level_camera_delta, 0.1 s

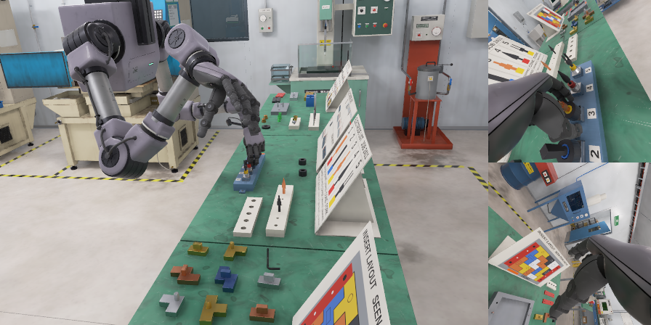R -46 222 727, -9 82 -57, 89 -19 -41, 96, tips 15 -12 123, 26 105 124, 5 106 125, -16 106 122, -40 102 103. L -4 604 1512, 0 100 0, -25 0 97, 48, tips 15 -16 124, 23 -78 125, 5 -80 124, -11 -40 63, -27 -39 56. Base. Camera 666, -2 38 93, 100 6 0

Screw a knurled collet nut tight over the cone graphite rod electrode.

R500500500 L501500500500500500497t500499500i500501500m500504501r500500502l500500502 B500500500
